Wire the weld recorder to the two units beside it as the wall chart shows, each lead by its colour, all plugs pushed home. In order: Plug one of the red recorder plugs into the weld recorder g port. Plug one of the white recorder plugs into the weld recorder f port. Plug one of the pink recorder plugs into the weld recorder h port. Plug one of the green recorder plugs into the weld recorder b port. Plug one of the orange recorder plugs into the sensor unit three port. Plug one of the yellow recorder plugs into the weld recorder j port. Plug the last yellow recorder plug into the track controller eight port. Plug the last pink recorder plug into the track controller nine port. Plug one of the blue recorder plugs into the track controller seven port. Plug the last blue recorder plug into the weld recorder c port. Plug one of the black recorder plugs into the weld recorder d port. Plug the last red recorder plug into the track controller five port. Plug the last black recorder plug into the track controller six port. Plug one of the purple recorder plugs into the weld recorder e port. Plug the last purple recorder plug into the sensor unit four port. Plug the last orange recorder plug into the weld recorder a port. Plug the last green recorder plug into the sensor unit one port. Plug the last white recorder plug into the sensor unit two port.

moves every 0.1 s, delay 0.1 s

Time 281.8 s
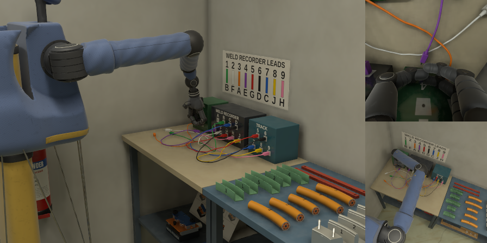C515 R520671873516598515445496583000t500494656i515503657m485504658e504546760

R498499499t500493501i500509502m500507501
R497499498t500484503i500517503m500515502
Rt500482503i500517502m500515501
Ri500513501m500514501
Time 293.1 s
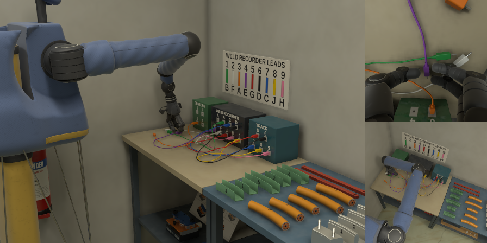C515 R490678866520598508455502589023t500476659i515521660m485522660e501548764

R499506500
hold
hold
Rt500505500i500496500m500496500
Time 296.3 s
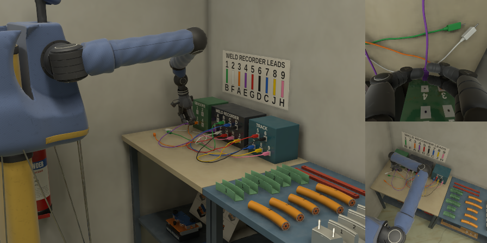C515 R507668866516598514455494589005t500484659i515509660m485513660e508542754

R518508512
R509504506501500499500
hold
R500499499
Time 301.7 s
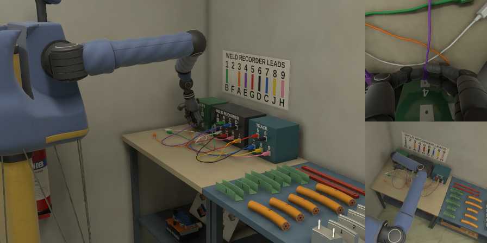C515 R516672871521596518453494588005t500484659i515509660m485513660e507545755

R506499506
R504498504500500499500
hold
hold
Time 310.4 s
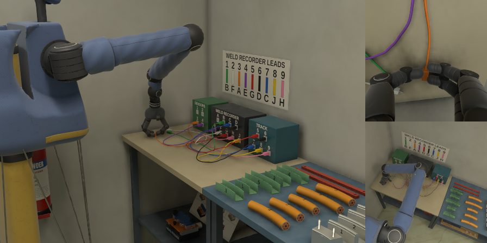C515 R458681857497598520402502478006t500484658i515511659m485513660e504539758

hold
Rt500517489i500487492
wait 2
R499489500
R500477500500501500500
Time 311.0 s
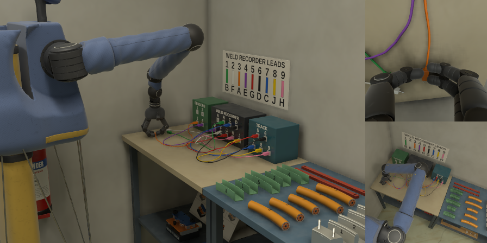C515 R458681857497598520402502478005t500484659i515511660m485513660e504539758

R506465497500505500500e503478489
R513459493500511500500e505474484
R525453489500518499500e508472477
R535453485499524499500e510474472
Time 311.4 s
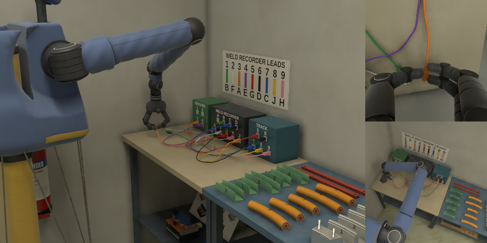C515 R461669856499598521401502486005t500484659i515510660m485513660e506530754

R543461482499526499500e511480470
R548468479499527499500e511484470
R548479479499527499500e510491474
R547488480499527499500e509497478
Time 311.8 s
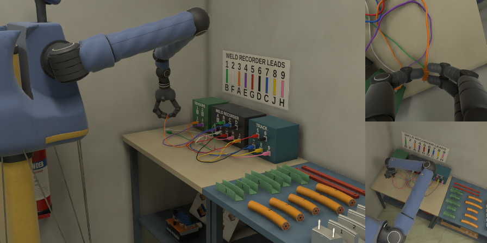C515 R479652848507598520402503522005t500484659i515510660m485513660e510520741

R549495479499528499500e509503481
R552499478499527499500e509504481
R556502477499528499500
R555503477499527499500
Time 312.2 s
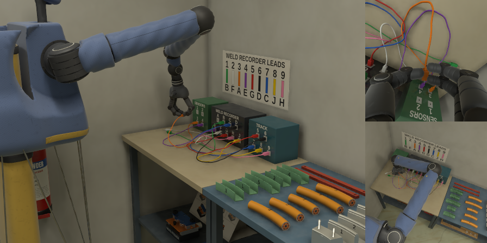C515 R500649839515598515418503558005t500484659i515510660m485513660e514520731

R551504482498524499500
R543506491499518499500
R536508500499511499500e501511505
R529510507e499510509
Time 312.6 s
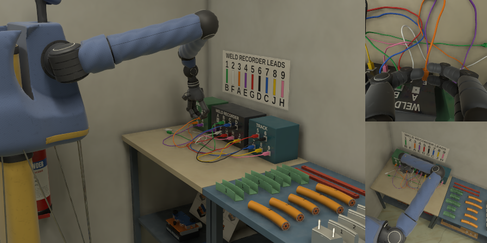C515 R522651831519598508442504582005t500484659i515510660m485513660e518524725

R523510510e498510512
R517508510
R510503506
hold
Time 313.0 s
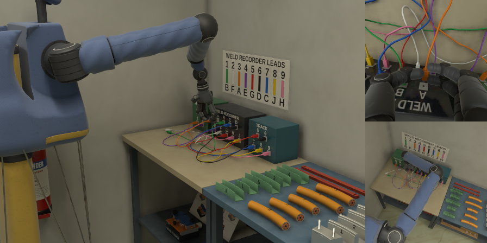C515 R533656834519598507446505584005t500484659i515510660m485513660e517527729

hold
hold
hold
hold
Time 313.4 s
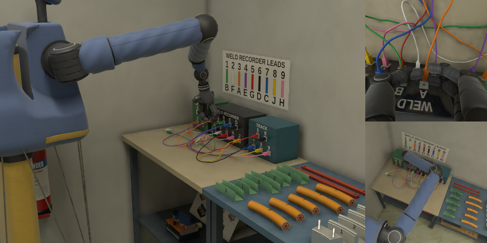C515 R534656835520598507445505584005t500484659i515510660m485513660e517528729

R502500503500500499500
R506500505
R507499506
R506499505
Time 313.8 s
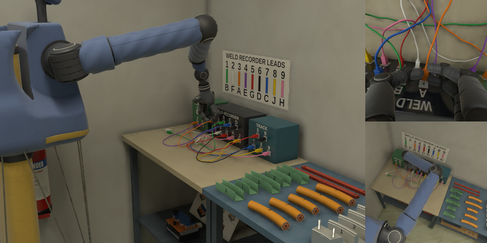C515 R535656836520598507445505584005t500484659i515510660m485513660e517528730

R505499504
hold
hold
hold
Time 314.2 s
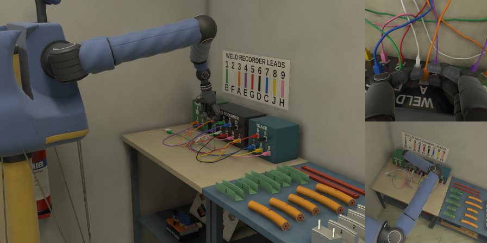C515 R537656837521598507446505584005t500484659i515511660m485513660e516529731

R503499503
R506499505
R509500507
R510500507
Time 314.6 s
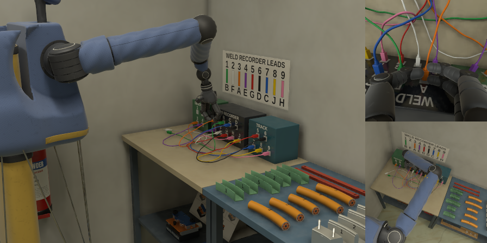C515 R538656838521598507446505584005t500484659i515511660m485513660e516529732

R507500506
R506500505
R504500504
R503500503
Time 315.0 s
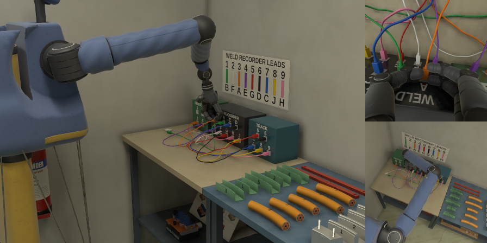C515 R539656838521598507446505584006t500484659i515511660m485513660e516530733

hold
hold
R501500502t500516490i500488493m500486493
R500500501t500507495i500497496m500495496
R499500501t500497499i500508499m500505499
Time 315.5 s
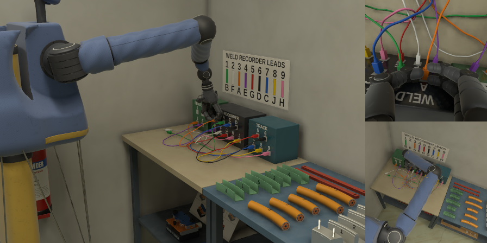C515 R539656838521598507446505584006t500484659i515511660m485513660e516529732

Rt500493500i500511500m500509500
Rt500491501i500512501m500510501
R496498500i500507501m500510502
R489494495t500496501
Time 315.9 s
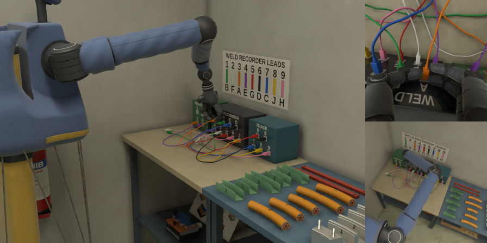C515 R540656838521598507446505584019t500478658i515520659m485519659e516529732

R481489491i500500501m500505501e502493491
R473483486t500501500i500499500m500499500e502487487
R468480487m500497500e500486491
R463479507499500503500e494490509
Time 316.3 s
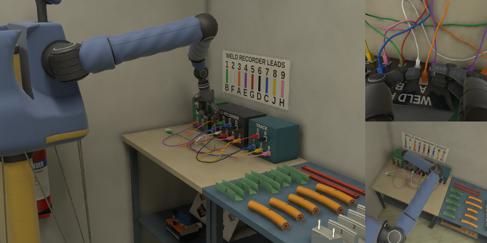C515 R533653835521597508445505584027t500475659i515523660m485525660e517526728

R460479531498500506500e486495533
R465482551496500508500e479501551
R470486561496500508500e474507559
R474488563496500508500e469510563
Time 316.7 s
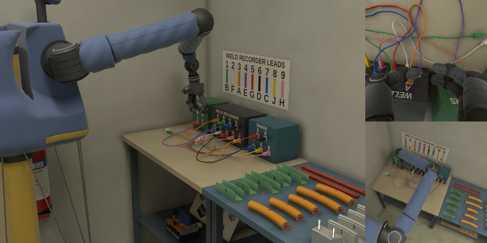C515 R518645844515599506445504584024t500476659i515522660m485522660e512522738

R475489561497500508500e465511562
R476493557498500507500
R479501550498500506500
R485511535
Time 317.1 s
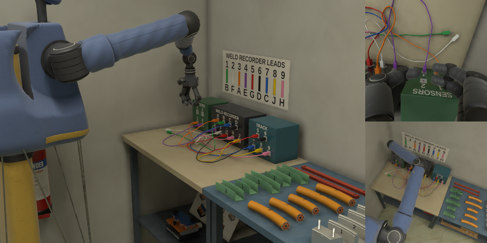C515 R508641869503600501445501584024t500476659i515522660m485522660e498525763

R491516520
R496513506
hold
hold
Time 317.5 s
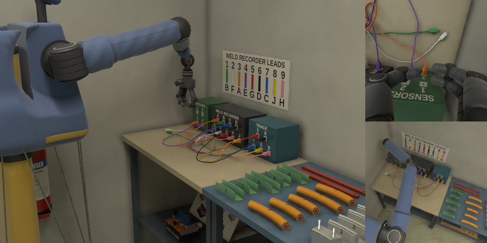C515 R504647880500600499445501584024t500476659i515522660m485522660e491532774

hold
R496500499501495500500
R494502498501490499500
R491505496501483498500
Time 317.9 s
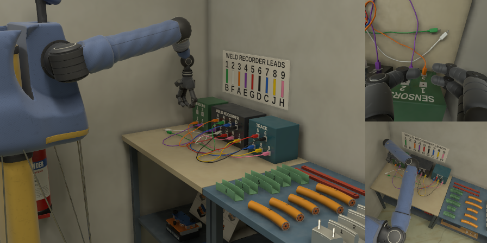C515 R504647879500600500443500582024t500476659i515522660m485522660e491532774

R489507495502477498500e501494498
R487508494503473498500
R487507493503473498500
R487508493503473498500
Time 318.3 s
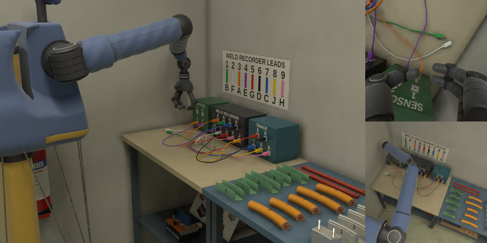C515 R500650878502600502421500561024t500476659i515522660m485522660e493528771

R487508494503472498500
R487508494504472499500
R487508493504472499500e506495491
R487508493504472500500e505495492
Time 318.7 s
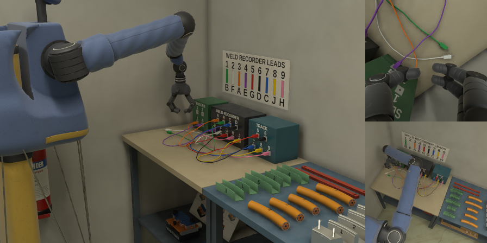C515 R495654875503600508403501525024t500476659i515522660m485522660e496526767

R486508494503472500500e504496493
R488508494504473500500e505499493
R488508494504473501500
R488508494504472501500
